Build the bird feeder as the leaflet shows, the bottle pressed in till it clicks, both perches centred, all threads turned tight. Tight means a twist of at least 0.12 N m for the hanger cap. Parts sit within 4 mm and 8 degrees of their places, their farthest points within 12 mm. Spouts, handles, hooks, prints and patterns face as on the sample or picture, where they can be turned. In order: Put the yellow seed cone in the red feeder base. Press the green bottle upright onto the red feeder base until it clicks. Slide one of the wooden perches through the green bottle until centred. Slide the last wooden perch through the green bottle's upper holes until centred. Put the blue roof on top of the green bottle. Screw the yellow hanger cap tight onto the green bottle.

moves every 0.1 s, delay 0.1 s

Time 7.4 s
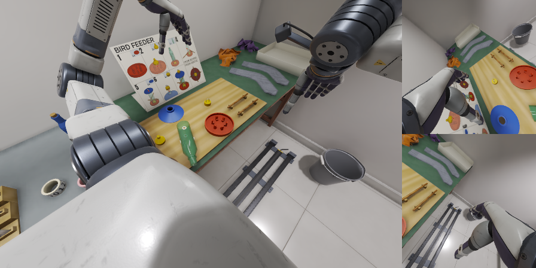C554 R571566331500600500574500568096t515488623i521606624m504606625r487607622l472604602e601519245 L477549384500600500426500433096t515512623i521394624m504394625r487393622l472396602e409559341 E548554

hold
R500498500 L500498500
R500495500e500495500 L500495500e500495500
R500489500e500489500 L500489500e500489500
R500484500e500483500 L500483500e500483500
R500479500e500480500 L500479500e500479500
R500474500e499476500 L500474500e500475501
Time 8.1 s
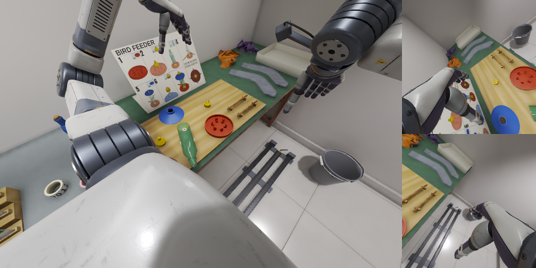C554 R571565331500600500574500567096t515488623i521606624m504606625r487607622l472604602e601517245 L477548384500600500426500433096t515512623i521394624m504394625r487393622l472396602e409557341 E548554

R500474500e499476500 L500475500e500475501
R499476500e500477500 L500476500e500476500
R500478500e500478500 L500478500e500478500
R500478500e500478500 L500478500e500478500
R500479500e500479500 L500480500e500480500
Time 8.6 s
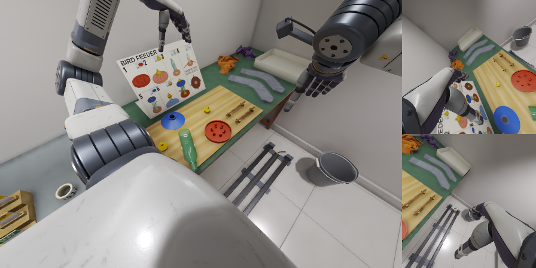C554 R571564331500600500574500568096t515488623i521606624m504606625r487607622l472604602e601517245 L477547384500600500426500433096t515512623i521394624m504394625r487393622l472396602e409556341 E548554

R500478500e500479500 L500478500e500479500
R500480500e500479500 L500479500e500480500
R500479500e500479500 L500478500e500479500
R500480500e500479500 L500480500e500480500
R500480500e500480500 L500481500e500480500
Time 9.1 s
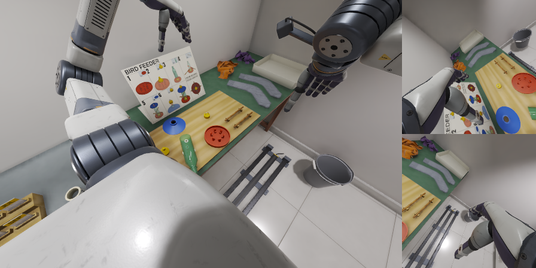C554 R571564331500600500574500567096t515488623i521606624m504606625r487607622l472604602e601517245 L477547384500600500426500433096t515512623i521394624m504394625r487393622l472396602e409556341 E548554

R500481500e500480500 L500481500e500481499
R500480500e500480500 L500480500e500480500
R500479500e500480500 L500479500e500479500
R500479500e500480500 L500480500e500480500
R500480500e500479500 L500480500e500480500
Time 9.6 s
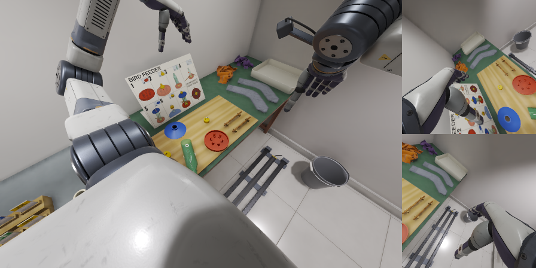C554 R571564331500600500574500567096t515488623i521606624m504606625r487607622l472604602e601517245 L477547384500600500426500433096t515512623i521394624m504394625r487393622l472396602e409556341 E548554

R500481500e500480500 L500480500e500480500
R500480500e500480500 L500480500e500480500
R500480500e500480500 L500480500e500480500
R500481500e501480500 L500481500e500481500
R500485500e501481501 L500484500e499484499
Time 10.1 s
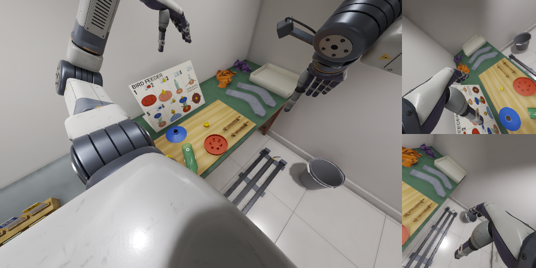C554 R571564331500600500574500567096t515488623i521606624m504606625r487607622l472604602e601517245 L477547384500600500426500433096t515512623i521394624m504394625r487393622l472396602e409557341 E548554

R500490500e501486501 L500490500e499489499
R500496500 L500496500
R500499500
hold
hold
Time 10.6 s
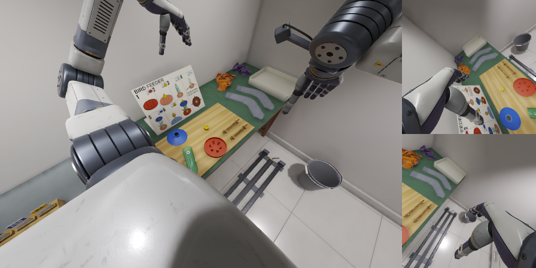C554 R571566331500600500574500568096t515488623i521606624m504606625r487607622l472604602e601519245 L477549384500600500426500433096t515512623i521394624m504394625r487393622l472396602e409559341 E548554

hold
hold
B502500505
B505500514
B508500524
B511500534
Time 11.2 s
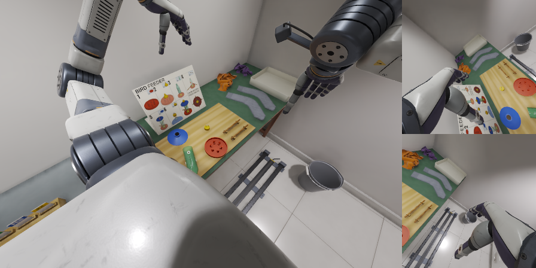C553 R571566331500600500574500567096t515488623i521606624m504606625r487607622l472604602e601519247 L477548384500600500426500433096t515512623i521394624m504394625r487393622l472396602e408559341 E548554

B515499543
B519499553
B522498560
B524497567
B526495573
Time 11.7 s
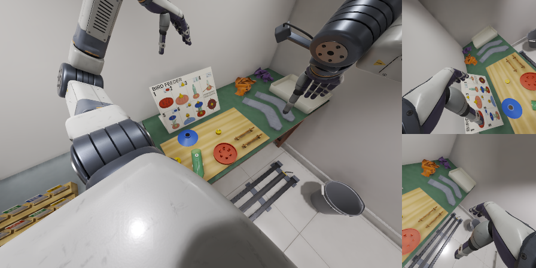C553 R571566331500600500574500567096t515488623i521606624m504606625r487607622l472604602e602518249 L477549384500600500426500433096t515512623i521394624m504394625r487393622l472396602e407559340 E548554

B527493577
B529492582
B530490585
B529487584
B528486583
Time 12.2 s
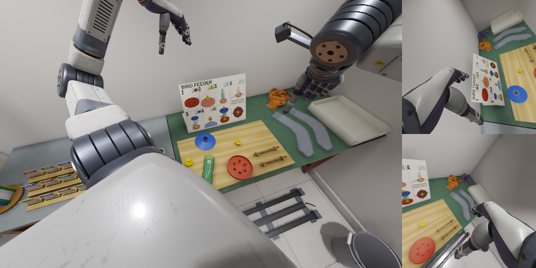C554 R571566331500600500574500568096t515488623i521606624m504606625r487607622l472604602e602518249 L477549384500600500426500433096t515512623i521394624m504394625r487393622l472396602e407559338 E548554

B527485582
B525484580
B522483576
B519483570
B517484564
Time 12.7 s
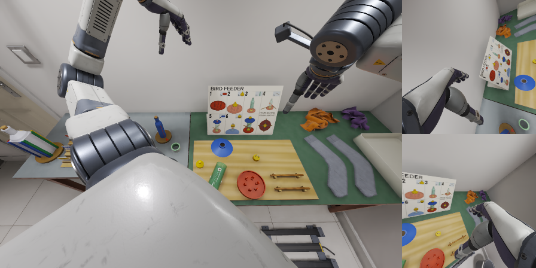C554 R571566331500600500574500568096t515488623i521606624m504606625r487607622l472604602e601518245 L477549384500600500426500433096t515512623i521394624m504394625r487393622l472396602e409559341 E548554

B514486557
B511488549
B508490539
B506492530
B504494520
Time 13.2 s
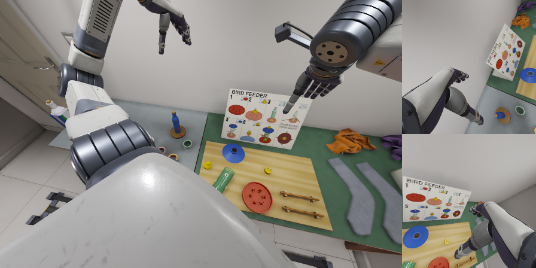C554 R571566331500600500574500567096t515488623i521606624m504606625r487607622l472604602e601518246 L477549384500600500426500433096t515512623i521394624m504394625r487393622l472396602e408559340 E548554

B502497510
hold
hold
hold
hold
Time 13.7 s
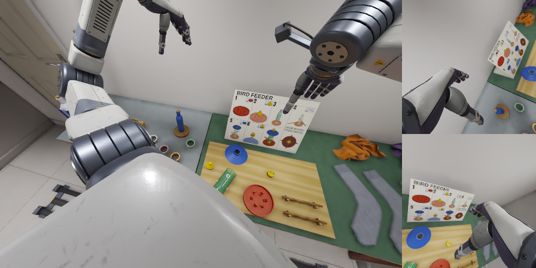C554 R571566331500600500574500568096t515488623i521606624m504606625r487607622l472604602e601518245 L477549384500600500426500433096t515512623i521394624m504394625r487393622l472396602e409559341 E548554

hold
hold
hold
hold
hold
E489498
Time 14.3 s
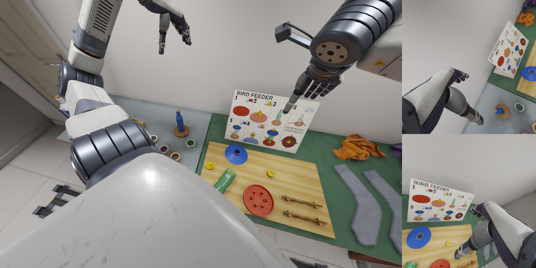C554 R571566331500600500574500568096t515488623i521606624m504606625r487607622l472604602e601518245 L477549384500600500426500433096t515512623i521394624m504394625r487393622l472396602e409559341 E548554

E463495
E428490
E396486
E374483
E368482
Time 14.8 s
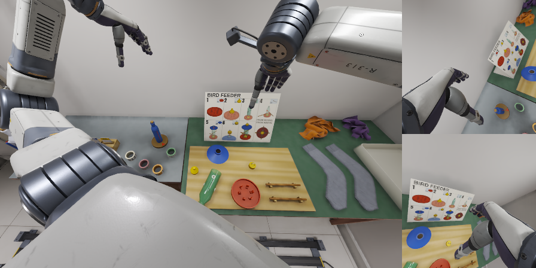C551 R531567349500600500545500589096t515488623i521606624m504606625r487607622l472604602e590519280 L424549365500600500455500411096t515512623i521394624m504394625r487393622l472396602e376560301 E527551

E379484
E406487
E443492
hold
hold
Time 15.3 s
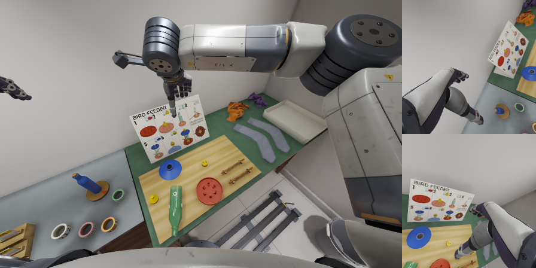C547 R475568350500600500500500600096t515488623i521606624m504606625r487607622l472604602e558521315 L372551317500600500500500400096t515512623i521394624m504394625r487393622l472396602e358561237 E500547

hold
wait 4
Lr500503501
Li501500500m501500500r500525500l501510505
Li502500500m502500500r501555484l504540505
Li502500500r502558458l507562483
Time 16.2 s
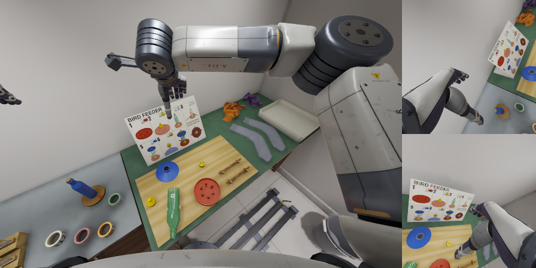C547 R474568350500600500499500600096t515488623i521606624m504606625r487607622l472604602e557521315 L372551315500600500501500400096t515512623i522395624m505394625r487411623l472402606e358561236 E499547

Lr502536446l506551456
Lr501511463l503523457
Ll500501477
Ll500499494
Lr501500499l501500498
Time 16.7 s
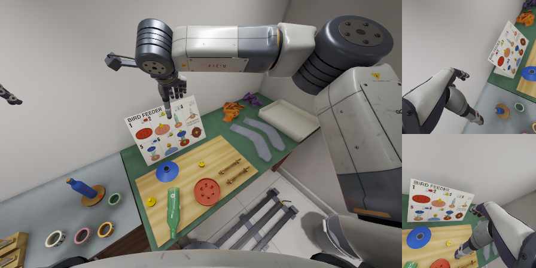C547 R474568350500600500499500600096t515488623i521606624m504606625r487607622l472604602e557521315 L372551315500600500501500400096t515512623i523394624m506394625r490460567l478461563e358561236 E499547

Rr500498500 Ll501500498
Ri501500500m501500500r500475500l501490505
Ri502500500m502500500r501445484l504460505 Ll500500498
Ri502500500r502442458l507438483
Rr502464448l506449456 Ll500500499
Rr501489463l503477457
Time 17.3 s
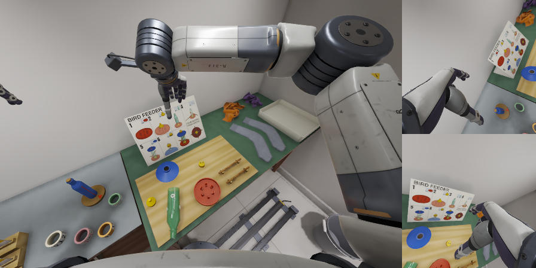C547 R474568350500600500499500600096t515488623i523605624m506606625r489544592l478548597e557521315 L372551315500600500501500400096t515512623i523394624m506394625r491460566l479462560e358561236 E499547

Rr501499485l500499477
Rr501500496l500501494
R501500500t500506501i500491501m500493500l500501496 L501501500t500494501i500509501m500507500
R506502499500499500500t500512501i500485501m500488500r500500499 L504505500500502500500t500488501i500515501m500512500
R514505499500498500500t500514501i501487500m500488500 L509511499500504500500t500486501i501513500m500512500
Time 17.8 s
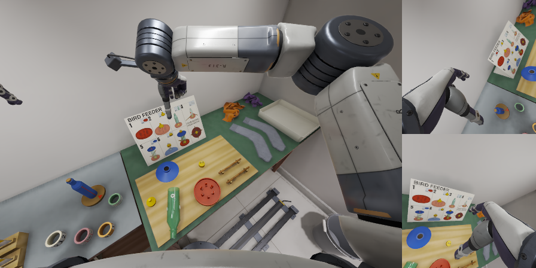C547 R474568350500600500499500600094t515492624i523599625m506602625r490541567l478539561e559521315 L372551315500600500501500400094t515509624i523401625m506398625r491460566l479461560e358562236 E499547

R527509498500497500500t500513500i501489500m500488500 L517520498500507500500t500487500i501511500m500512500
R538514497500495500500t500513500i500488500m500488500 L524529498500509500500t500487500i500512500m500512500
R548519496500494500500t500513500i500487500m500488500 L531537497500512500500t500487500i500513500m500512500
R553523495500493500500t500512500i500488500m500488500 L534541496500513500500t500488500i500512500m500512500
R554526495500493500500t500510500i500488500m501488500 L534544496500514500500t500490500i500512500m500512500
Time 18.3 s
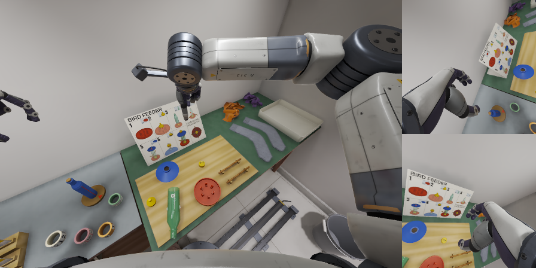C547 R491575348500600501491499600052t515513624i524578625m506582625r490540566l478539560e580526313 L383565314500600500485500401052t515487624i524422625m506418625r491460566l479461560e361574233 E499547

R551528495499492500500t500509500i500488500m501488500 L533544496500514500500t500491500i500505500m500512500
R550531495499492500500t500509500i500495500m500488500 L532545495499514499500t500491500i500505500m501505500e510526488
R548534496500492500500t500509500i500496500m500495500 L531545495499514499500t500497500i500503500m501505500e510523486
R546537496500493500500t500503500i500498500m500496500 L531546495500514500500t500497500m500503500e511523486
R544539496500493500500t500501500i500499500m500499500 L531546495500514500500t500497499i500502499m500504499r500500499l500500499e511523487
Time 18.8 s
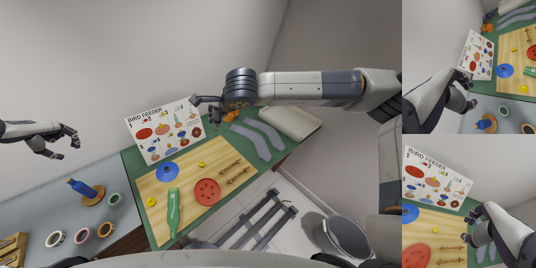C547 R517591346500600500477500597024t515527625i524566626m506566626r490540566l478539560e607538302 L399588312500600500461500408029t515476624i524432625m507431625r491460566l479461560e366588227 E499547

R542542496500492500500t500506498i499496499m500495498r500500499l501500499 L530547494500514500500t501489497i499506498m500506498r500500497l500500498e512521487
R539545497500492500500t500501500i500499500m500499500r500499500 L528547494500514500500t500499500i500500501m500499500r499500500l500499500e511518486
R536547497500492500500t500507498i500496499m500497499r500500499l500500499 L528547494500513500500i500498501m500498501
R534548497500493500500t501511497i499495498m499495498r500500497l500500497 L528548494500513499500l500500501
R532550497500493500500t500499500i500501500m500501500r500500501l500500501 L527548494500513499500
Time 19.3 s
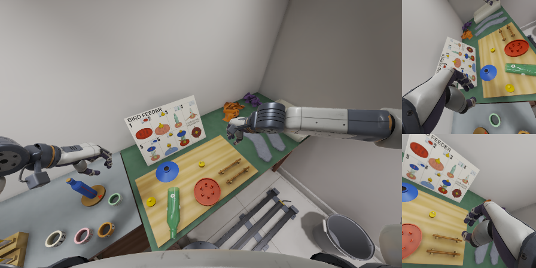C547 R538613344500600500464500593015t515532623i524562625m506562624r490540565l479539559e624551287 L415612309499600500440499420024t515472624i524433626m506433625r490460566l478461560e371596221 E499547

R529552497500493500500t500495502l500500501 L526548494500513500500
R527554498500493500500r500500502e509516485 L526549494500514500500
R524554499500493500500 L526549494501513500500
R521554499500493500500t500499500 L525549494501513500500
R519555498500494500500 L523548493500513500500
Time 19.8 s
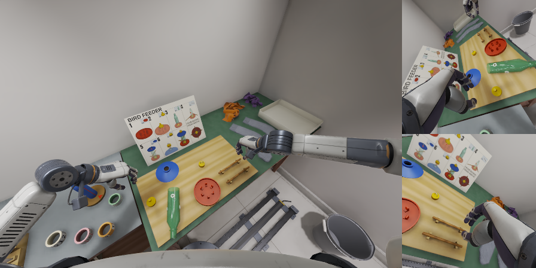C547 R551640343500600500452500588019t515530624i524564625m506564625r490540566l479539559e628560280 L428637306500600500423500436026t515473624i524433625m506433625r490460566l478461560e376602219 E499547

R517551498500494500500 L521544493500512499500e512516501
R513543498500495500500 L518537494500509499500
R509530499501497500500 L513526496500506500500
R505518500501498500500 L507516498500504500500
R502508500 L503507499
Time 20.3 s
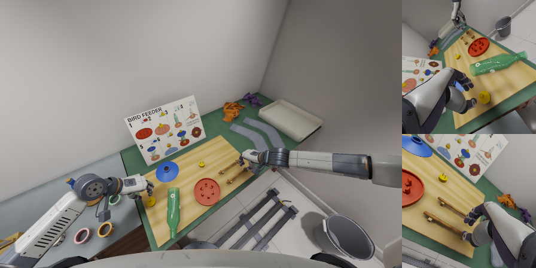C547 R559662342500600500445500584020t515529624i524564625m506564625r490540566l478539559e627567280 L437656303500600500413500450026t515473624i524433625m506433625r490460566l478461560e380608220 E499547

R500502500
hold
L500500500
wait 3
L500503500
L500507500
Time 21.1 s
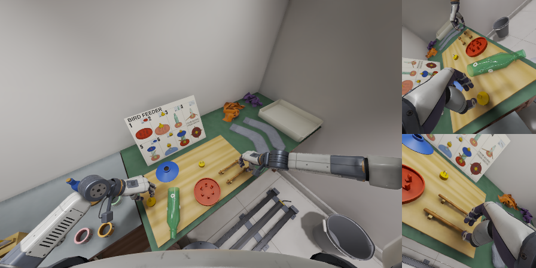C547 R559663342500600500445500583020t515529624i524564625m506564625r490540566l478539559e627568280 L438657303500600500413500451026t515473624i524433625m506433625r490460566l478461560e381609220 E499547

L499513500
L499517500500501500500
L499519500
L500519500
L500516500
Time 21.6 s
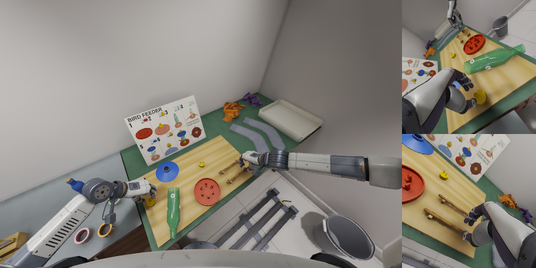C547 R559663342500600500445500583020t515529624i524564625m506564625r490540566l478539559e627568280 L438664303500600500412500452026t515473624i524433625m506433625r490460566l478461560e383611220 E499547

L500513500
L500508500
L500505500
L500502500
hold
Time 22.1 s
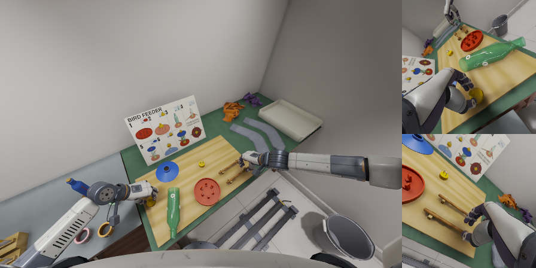C547 R559663342500600500445500583020t515529624i524564625m506564625r490540566l478539559e627568280 L438669303500600500412500452026t515473624i524433625m506433625r490460566l478461560e384612219 E499547

hold
Lt500495500i500505500m500505500
hold
Lt500495500i500505500m500505500
Lt500496500i500505500m500505500
Lt500496500i500505500m500505500
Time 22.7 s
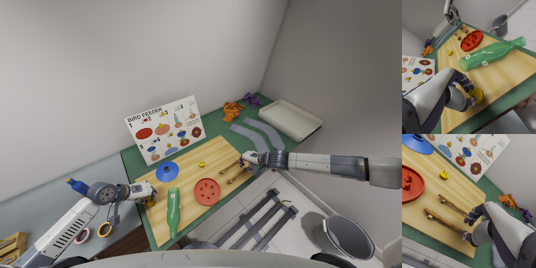C547 R559663342500600500445500583020t515529624i524564625m506564625r490540566l478539559e627568280 L438669303500600500412500452014t515467624i524439626m506439626r490460566l478461560e384612219 E499547

Lt500496500i500506500m500506500
Lt500496500i500506500m500506500
Lt500499499i500502499m500501499
Lt501493498i499503499m499503498r500500499l501500499
Lt501487496i499504498m499504497r500500497l501500497
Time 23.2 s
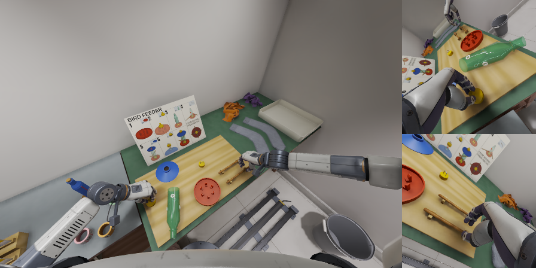C547 R559663342500600500445500583020t515529624i524564625m506564625r490540566l478539559e627568280 L437669303500600500412500452008t515466624i524443626m506443625r490460566l478461560e384612219 E499547

Lt501489497
Li499506498m500504498r500500497l501500497
L500499500r500500497l501499497
L500495500
L500489500t501490497m500503499r500499497l500500498
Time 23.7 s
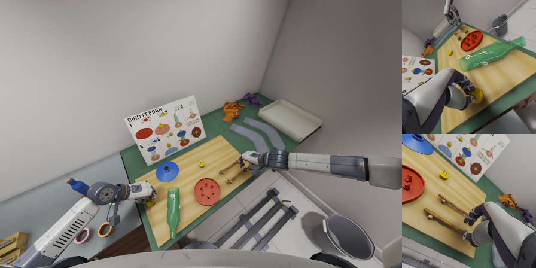C547 R559663342500600500445500583020t515529624i524564625m506564625r490540566l478539559e627568280 L437669303500600500412500452006t515464624i524443626m506444624r490460561l479460555e383611219 E499547

L501481500r500499497l500500498e497497499
L502475500501500501500
L503470501r500499497l500499498
L509470501500502500500
L518473503500506500500
